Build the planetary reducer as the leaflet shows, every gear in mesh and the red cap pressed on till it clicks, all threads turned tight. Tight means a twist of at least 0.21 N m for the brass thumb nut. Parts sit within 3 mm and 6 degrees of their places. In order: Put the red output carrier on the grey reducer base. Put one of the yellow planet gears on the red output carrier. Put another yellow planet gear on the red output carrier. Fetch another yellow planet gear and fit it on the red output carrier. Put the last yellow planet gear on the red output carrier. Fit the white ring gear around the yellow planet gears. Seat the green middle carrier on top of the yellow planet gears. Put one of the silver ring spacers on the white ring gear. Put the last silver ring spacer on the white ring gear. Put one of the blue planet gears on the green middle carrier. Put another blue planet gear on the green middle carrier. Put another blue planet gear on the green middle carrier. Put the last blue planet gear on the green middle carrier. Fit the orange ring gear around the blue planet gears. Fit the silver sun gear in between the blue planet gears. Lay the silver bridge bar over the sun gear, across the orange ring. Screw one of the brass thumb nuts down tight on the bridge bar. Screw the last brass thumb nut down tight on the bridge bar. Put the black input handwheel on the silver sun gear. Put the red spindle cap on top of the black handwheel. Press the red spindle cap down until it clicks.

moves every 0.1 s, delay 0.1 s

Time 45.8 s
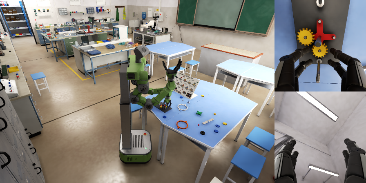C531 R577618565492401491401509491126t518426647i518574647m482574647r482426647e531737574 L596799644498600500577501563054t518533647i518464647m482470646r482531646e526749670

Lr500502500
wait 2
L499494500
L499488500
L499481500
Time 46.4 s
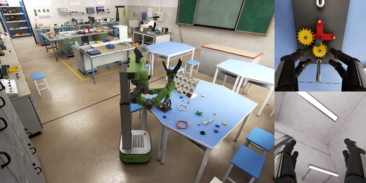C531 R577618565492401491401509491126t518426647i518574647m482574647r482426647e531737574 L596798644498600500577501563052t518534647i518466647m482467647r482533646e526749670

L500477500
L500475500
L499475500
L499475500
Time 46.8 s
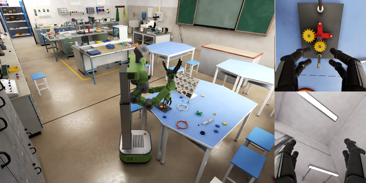C531 R577618565492401491401509491126t518426647i518574647m482574647r482426647e531737574 L596789644498600500577501564052t518534647i518466647m482467647r482534646e527745670

L500475501
L501475505500498501500
L504474512500497501500
L509478526500495500500
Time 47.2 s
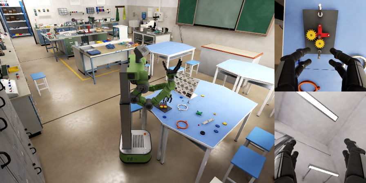C531 R577618565492401491401509491126t518426647i518574647m482574647r482426647e531737574 L597779645498600500577501564052t518534647i518466647m482467647r482534646e528739670

L515483539500492499500
L519489547500490499500
L521493549501490499500
L521495549501490499500
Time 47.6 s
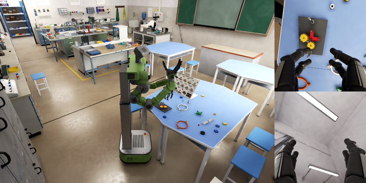C531 R577618565492401492401509491126t518426647i518574647m482574647r482426647e531737574 L602772659499600499569502572052t518534647i518466647m482467647r482534646e531733672

L520496550501489499500
L516496551501487499500
L513497552501487499500
L509497553501487500500
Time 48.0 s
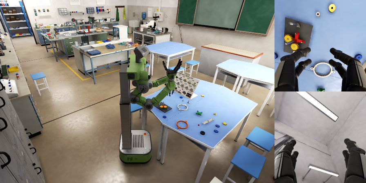C531 R577618565492401492401509491126t518426647i518574647m482574647r482426647e531737574 L611770680499600499557501582052t518534647i518466647m482467647r482534646e538732676

L507497554501487500500
L503497554501486499500
L500496554501486499500
L496496554501487500500e507493519
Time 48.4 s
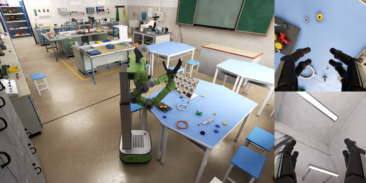C531 R577618565492401492401509491126t518426647i518574647m482574647r482426647e531737574 L614769703499600499540501592052t518534647i518466647m482467647r482534646e544730683

Re501501500 L494497553501487500500e506490519
L491497552501487499500
L488497552502488500500
L485496552502489500500
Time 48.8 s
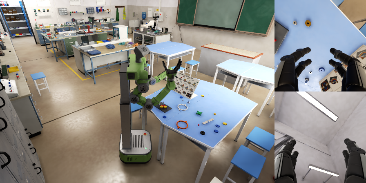C531 R577618565492401492401509491126t518426647i518574647m482574647r482426647e531738574 L612768726500600499521501598052t518534647i518466647m482467647r482534646e547727692

L482497551501490500500
L479497550501491500500
L478497547501492500500
L481497537501494499500
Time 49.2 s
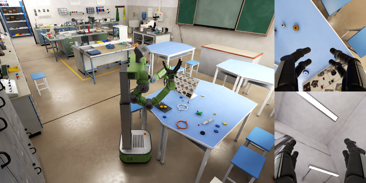C531 R577618566492401492401509491126t518426647i518574647m482574647r482426647e531738574 L605767748499600499506501600052t518534647i518466647m482467647r482534646e548725701

L486497525501496499500
L493498512501498500500
L497498503
hold
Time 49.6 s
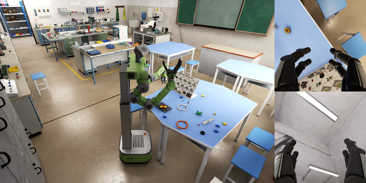C531 R577618566492401492401509491126t518426647i518574647m482574647r482426647e531738574 L599766760500600500500500600052t518534647i518466647m482467647r482534646e547724707

hold
hold
hold
B498501499
